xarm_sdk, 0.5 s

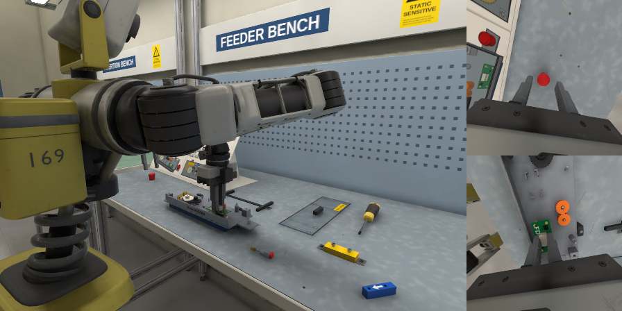R 334 -84 59, 0 0 -100, 99 -14 0, 13. L 523 437 62, -3 -17 -99, -99 15 0, 45. Base. Camera -221 -506 343, 82 54 -20, 55 -83 0
right.set_servo_cartesian([334.3, -84.0, 58.7, -180.0, 0.1, 81.7])
right.set_gripper_position(99)
left.set_servo_cartesian([522.9, 436.6, 62.4, 179.8, -9.9, -98.3])
left.set_gripper_position(347)
base.move(0.0, 0.0, 0.0)

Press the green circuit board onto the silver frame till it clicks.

right.set_servo_cartesian([333.1, -84.8, 52.5, -180.1, -0.6, 81.7])
right.set_gripper_position(0)
left.set_servo_cartesian([522.8, 436.7, 62.3, 179.8, -10.0, -98.3])
base.move(0.1, 0.1, 0.0)
